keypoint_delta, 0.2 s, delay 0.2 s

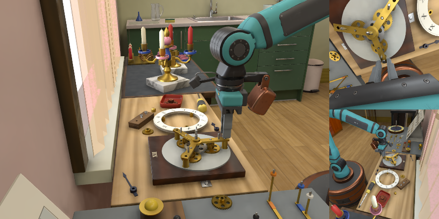R 153 342 645, 0 100 0, 3 0 100, 16. Camera 417, -1 39 92, 100 3 0

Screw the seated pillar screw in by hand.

R500497500
